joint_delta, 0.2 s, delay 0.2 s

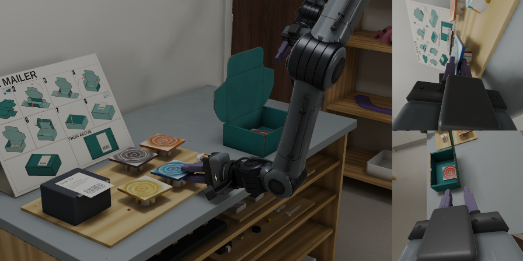R joints 51 41 -68 68 -58 26 18, 524 -166 1045, 0 78 -62, 100 0 -1, 31. L joints 7 44 -82 54 63 0 -11, 414 450 890, 97 2 -25, -25 -1 -97, 16. Torso joints 738. Base. Camera -485 1524 1548, 59 -72 -36, -77 -63 1

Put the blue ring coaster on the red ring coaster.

L494489507482521512504490 B500500500
